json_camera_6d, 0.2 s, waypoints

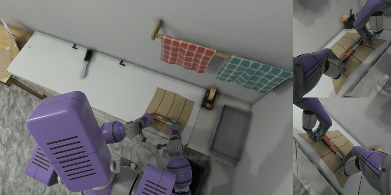R 154 218 1124, 9 36 93, 13 -93 35, 0, tips 14 44 124, 22 52 126, 4 50 125, -12 51 122. L 17 163 1158, 9 35 93, -64 74 -22, 0, tips 14 -44 123, 22 -52 125, 3 -50 125, -13 -51 122. Base. Camera 1965, -8 -36 -93
{"right": {"position": [0.154, 0.218, 1.124], "rotation": [-0.987, -0.093, 0.128, 0.132, -0.929, 0.346], "gripper": 0.000, "thumb": [0.014, 0.044, 0.124], "index": [0.022, 0.052, 0.126], "middle": [0.004, 0.050, 0.125], "ring": [-0.012, 0.051, 0.122]}, "left": {"position": [0.017, 0.163, 1.158], "rotation": [0.765, 0.575, -0.291, -0.638, 0.738, -0.221], "gripper": 0.000, "thumb": [0.014, -0.044, 0.123], "index": [0.022, -0.052, 0.125], "middle": [0.003, -0.050, 0.125], "ring": [-0.013, -0.051, 0.122]}, "base": [0.000, 0.000, 0.000]}

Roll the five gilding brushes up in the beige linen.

{"right": {"position": [0.154, 0.221, 1.122], "rotation": [-0.992, 0.117, 0.048, -0.091, -0.924, 0.371], "gripper": 0.049, "thumb": [0.014, 0.012, 0.124], "index": [0.023, 0.082, 0.127], "middle": [0.004, 0.075, 0.126], "ring": [-0.012, 0.077, 0.122]}, "left": {"position": [0.011, 0.162, 1.158], "rotation": [0.603, 0.728, -0.328, -0.794, 0.589, -0.153], "gripper": 0.050, "thumb": [0.014, -0.012, 0.124], "index": [0.022, -0.080, 0.127], "middle": [0.004, -0.077, 0.126], "ring": [-0.012, -0.078, 0.122]}, "base": [0.000, 0.000, 0.000]}
